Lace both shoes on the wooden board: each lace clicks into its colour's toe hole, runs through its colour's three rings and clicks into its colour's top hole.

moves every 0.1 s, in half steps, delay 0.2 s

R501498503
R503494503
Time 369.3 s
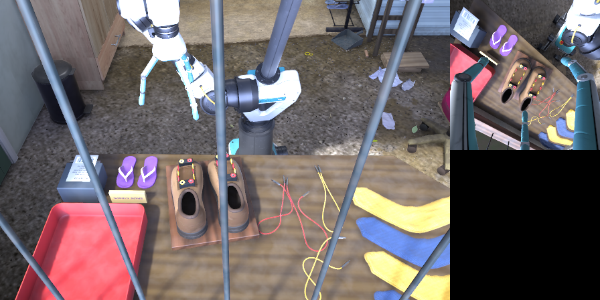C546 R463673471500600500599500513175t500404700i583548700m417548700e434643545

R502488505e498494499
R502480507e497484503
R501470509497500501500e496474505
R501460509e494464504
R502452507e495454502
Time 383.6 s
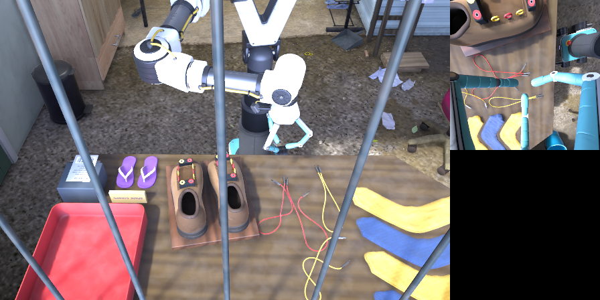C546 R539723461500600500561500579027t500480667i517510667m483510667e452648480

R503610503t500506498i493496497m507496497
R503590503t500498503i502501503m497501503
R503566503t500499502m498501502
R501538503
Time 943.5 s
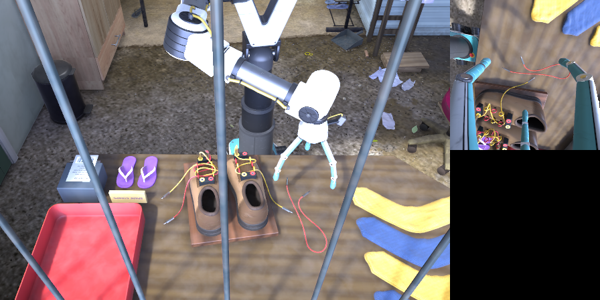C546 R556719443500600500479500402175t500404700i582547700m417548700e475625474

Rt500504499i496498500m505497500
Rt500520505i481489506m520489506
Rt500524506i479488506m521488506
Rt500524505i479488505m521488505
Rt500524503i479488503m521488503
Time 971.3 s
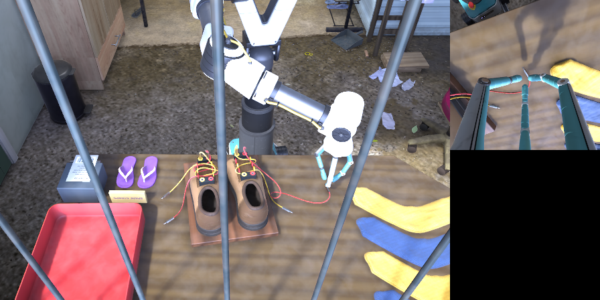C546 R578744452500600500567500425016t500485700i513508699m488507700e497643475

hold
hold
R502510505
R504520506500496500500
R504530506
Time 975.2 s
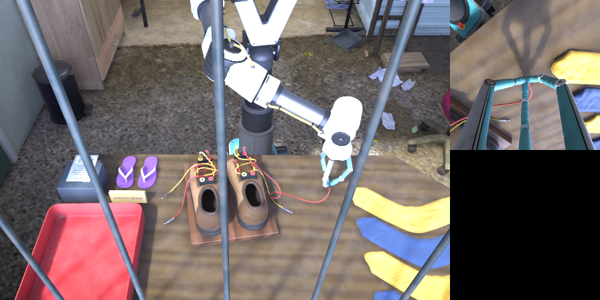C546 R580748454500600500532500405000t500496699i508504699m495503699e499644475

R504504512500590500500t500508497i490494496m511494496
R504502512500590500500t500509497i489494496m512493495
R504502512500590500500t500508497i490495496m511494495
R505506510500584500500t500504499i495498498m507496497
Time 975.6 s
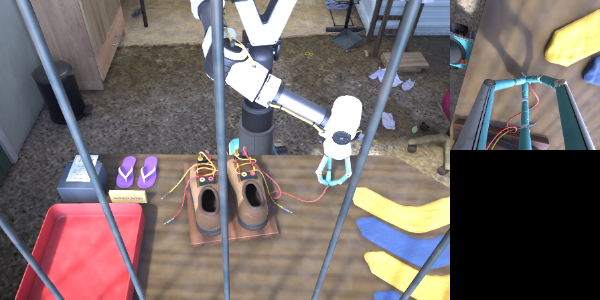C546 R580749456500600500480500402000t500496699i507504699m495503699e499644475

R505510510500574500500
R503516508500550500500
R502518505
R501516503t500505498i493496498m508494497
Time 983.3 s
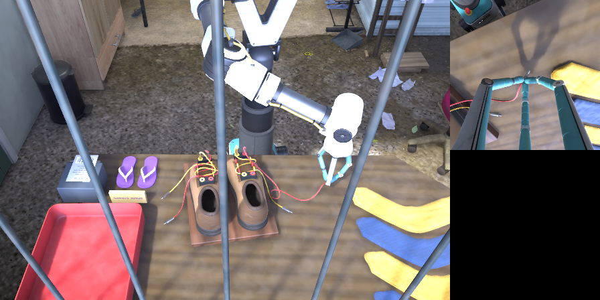C546 R580744455500600500561500421001t500491699i504504699m494504698e498642475

R492370505499566502500
R492360505500576500500
R492358505500580500500e477414504
R491358507500582500500e480412507
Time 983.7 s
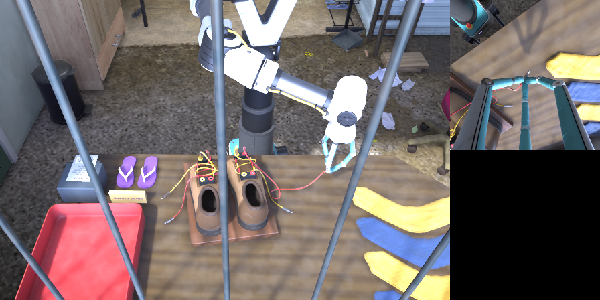C546 R579726455500600500537500407001t500491699i504504699m494504698e494630474

R491356507502582501500
R491358507502580501500
R491356507500580500500
R490358509500582500500
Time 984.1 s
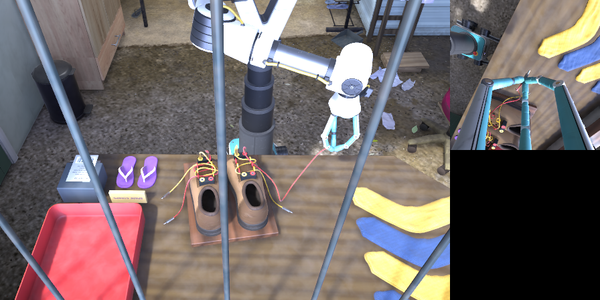C546 R577702456500600500491500400001t500491699i504504699m494504698e490615476

R487362516500582500500
R482366525500582500500e482420525
R475372536500582500500
R471376547500582500500
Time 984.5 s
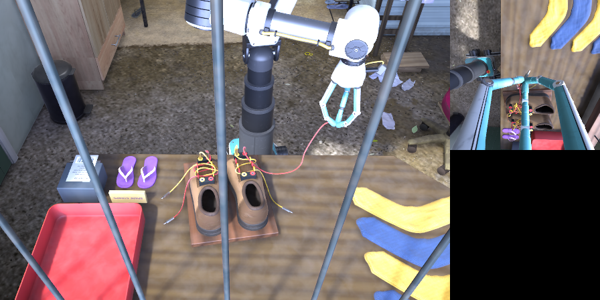C546 R575679457500600500446500416001t500491699i504504699m494504698e487602479

R464382559502582501500
R461384567502582501500
R457388573501582503500e455424545
R454392579499580502500e453424550
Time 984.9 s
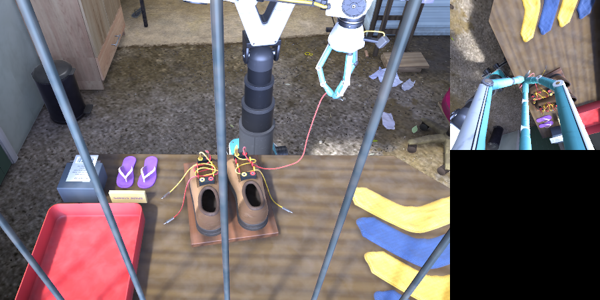C546 R569659465500600500414500450001t500491699i504504699m494504698e481589485

R454396579499578502500e452428552
R459406572500572500500e457438550
R469426557502556501500
R480448541502540501500
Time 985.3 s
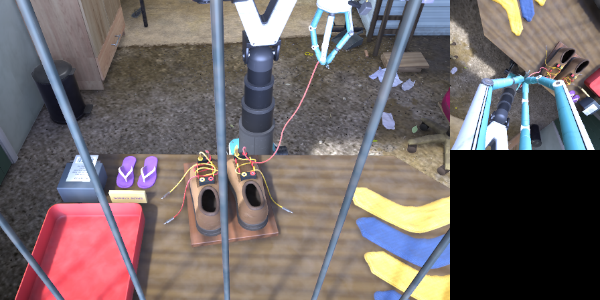C546 R561641477500600499400500493001t500491699i504504699m494504698e473576493

R491470524502522501500
hold
hold
hold
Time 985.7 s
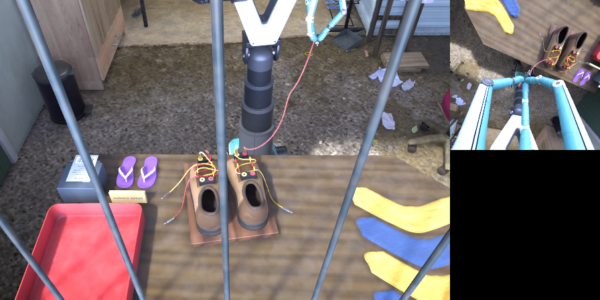C546 R557632483500600499401500516001t500491699i504504699m494504698e470572497

hold
hold
hold
hold
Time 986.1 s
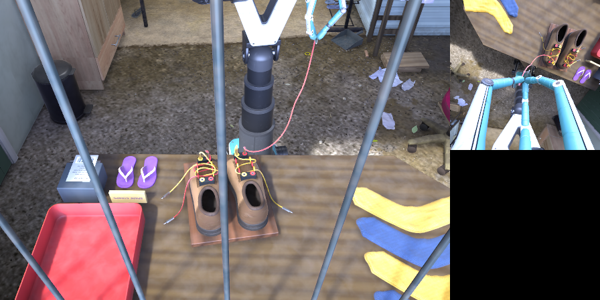C546 R557632483500600500401500516001t500491699i504504699m494504698e470572497

hold
hold
hold
hold
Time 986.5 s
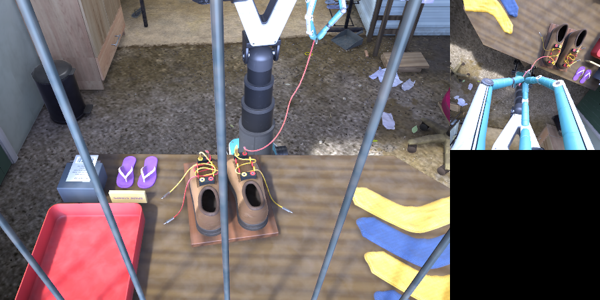C546 R557632483500600500401500516001t500491699i504504699m494504698e470572497

hold
hold
hold
R497512503501504498500
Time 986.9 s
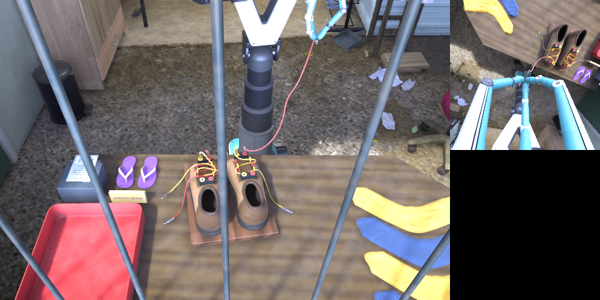C546 R557632483500600500401500516001t500491699i504504699m494504698e470572497

R492528503501510496500
R481560504503518493500
R475588503506526490500
R466612506507532488500e427550483
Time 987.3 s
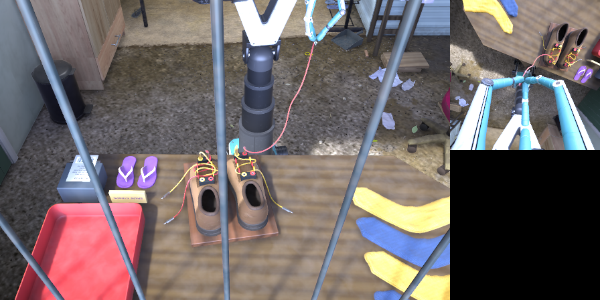C546 R556635483501600500402501519001t500491699i504504699m494504698e467574496

R463626507510536487500e422556485
R460632508510538485500e420564486
R460634508512540485500e421570487
R461634506514540486500e423572489
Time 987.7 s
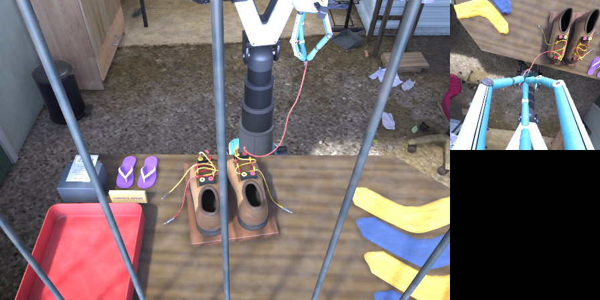C546 R551654484508600504407506537001t500491699i504504699m494504698e455583493

R461634506514538486500
R461632506514538486500
R457632505515538489500
R450624496515538489500
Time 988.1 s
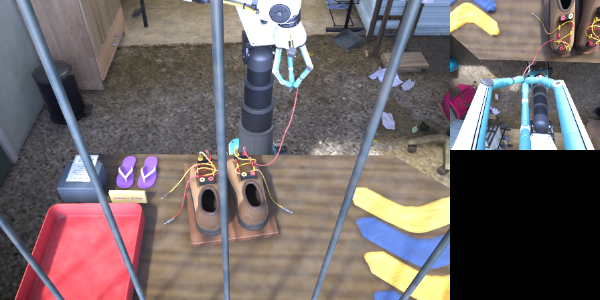C546 R545677485518598509419510558001t500491699i504504699m494504698e443595491

R442616484517538489500e421584516
R429600466517538489500e418578528
R419590454519538490500e415576538
R413582443519536490500e419576542
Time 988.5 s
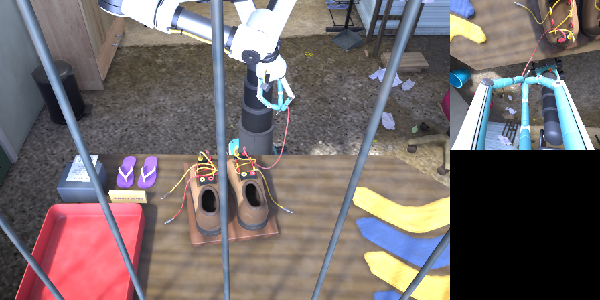C546 R537697483527595513434508575001t500491699i504504699m494504698e431609493

R411578442519536490500e427572545
R420570447516530493500
R432562459510524495500
R448550469505518498500
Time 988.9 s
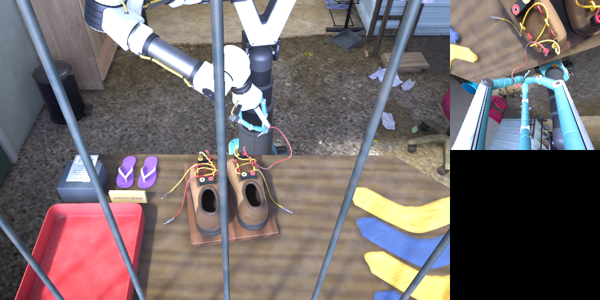C546 R523711474536592517452502588001t500491699i504504699m494504698e419620499

R459542478503512499500
R468532483500508500500
R476526489499506502500
hold
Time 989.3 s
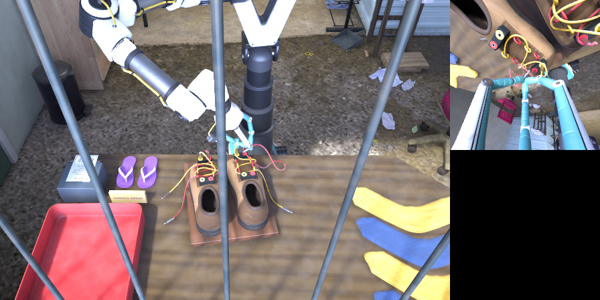C546 R514720468539590517461499592001t500491699i504504699m494504698e415626502

hold
R499500502
R501498503500500500500
hold
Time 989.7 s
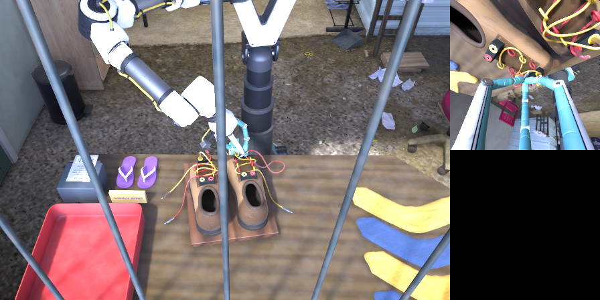C546 R511723466539591516463499593001t500491699i504504699m494504698e414626503

hold
hold
hold
R507498503497522507500
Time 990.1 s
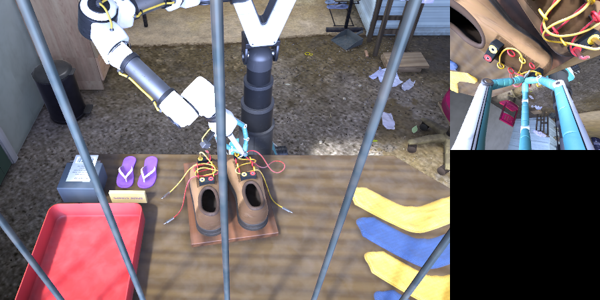C546 R511723467539591516463499593001t500491699i504504699m494504698e414627503

R513496501494546515500e496490505
R514496497495566513500e497486507
R511498494496570509500e492488510
R505506491499560504500
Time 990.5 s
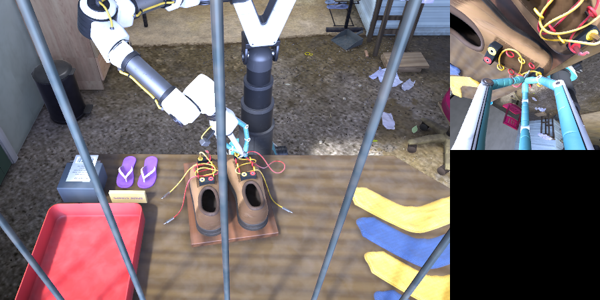C546 R512723466537593509478499597001t500491699i504504699m494504698e414625503

R502510494500546500500
R501512498e487518510
R497512501500510500500e485526511
R494510504500498500500e487522510
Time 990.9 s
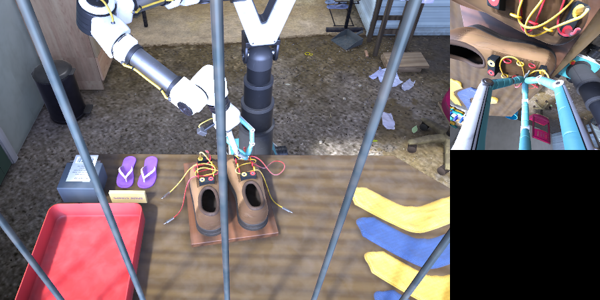C546 R513724463535593496511500599001t500491699i504504699m494504698e413624504

R490508505499490502500e490516509
R490506505499488502500
R489508506500488504500
R492506503500488504500
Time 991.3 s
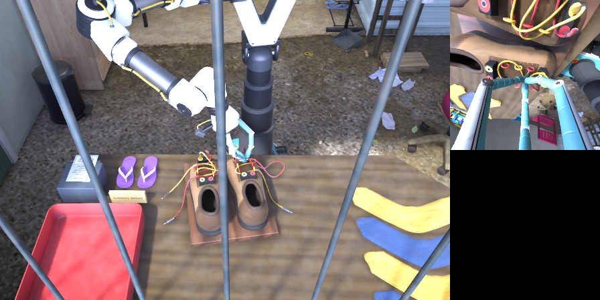C546 R511726464535593496510500600001t500491699i504504699m494504698e412627505

R494502504500488506500
R500498504499490513500
R503494503501492520500
R507496503502496529500
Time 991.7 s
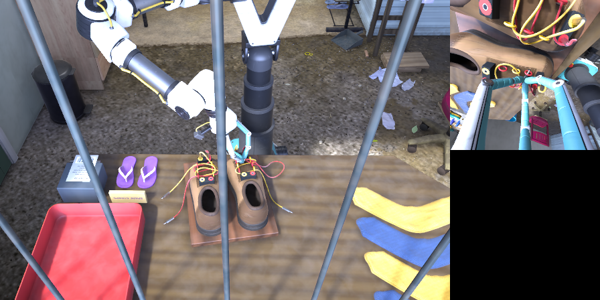C546 R509728464533594499503500600001t500491699i504504699m494504698e413627504

R510500502501498537500
R510502502500498543500
R510504502500496549500e605456427
R510504502500494556500e626454424
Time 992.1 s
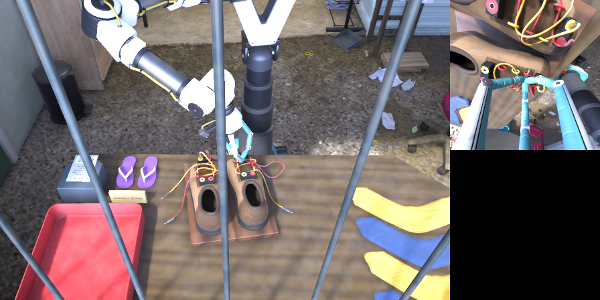C546 R509728464517599500500500600001t500491699i504504699m494504698e424621495

R510504502500494556500e634460430
R507504503499496542500
hold
hold
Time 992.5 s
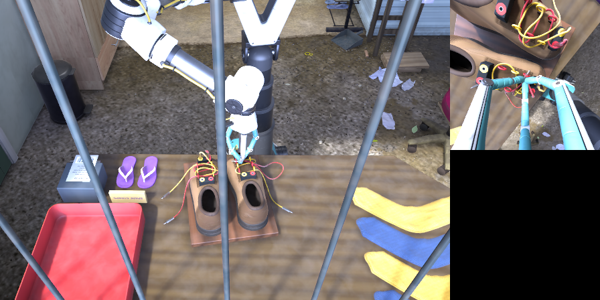C546 R508729465487599500497499600001t500491699i504504699m494504698e445615484

hold
R499498502
Ri494494497
Rt500497499
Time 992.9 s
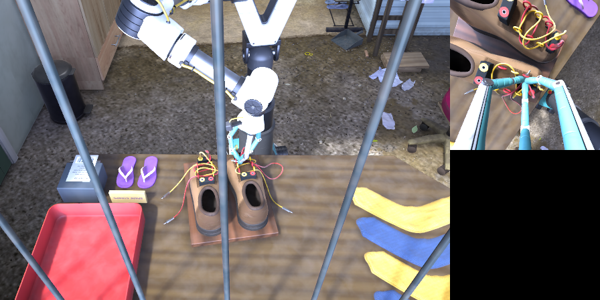C546 R508729464481598499497500600001t500491699i503504698m494504699e447614483

hold
Rt500497499
Rt500496500
Rt500495501
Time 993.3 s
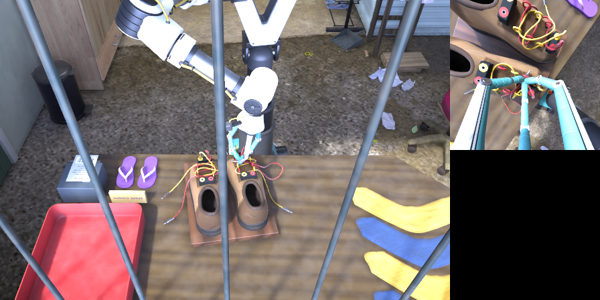C546 R508729465481598499497500600002t500488699i503503698m494502698e447614483

Rt500497501
Rt500500501
hold
hold
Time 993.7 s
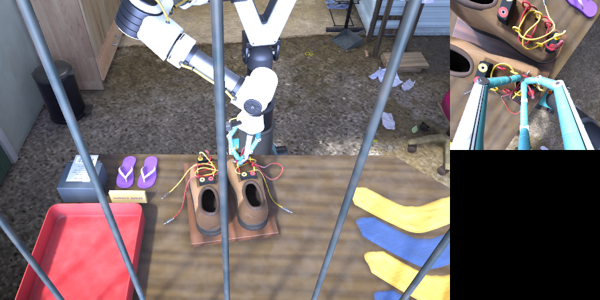C546 R508729465481598499497500600005t500483699i503503698m494501698e447614483

hold
R501492503
R500484504
R499474504498504493500
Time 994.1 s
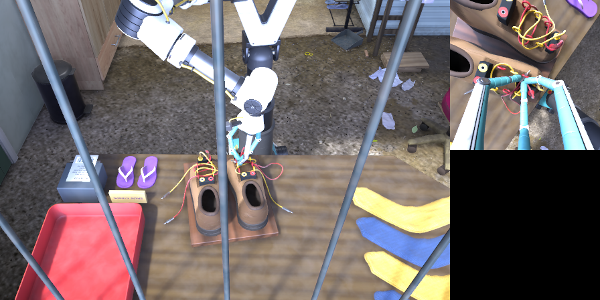C546 R508729465481598499497500600004t500484700i503503698m494501698e447614483

R494470504497508486500
R487476501497518475500
R478486500494524466500
R473492498495530457500
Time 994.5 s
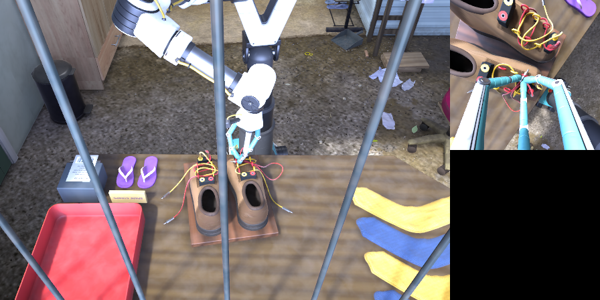C546 R508726465485599499500501600004t500484700i504500698m495499698e440613486

R471496497496532455500
R471498497498534454500
R474498496500532455500
R475500499502530456500
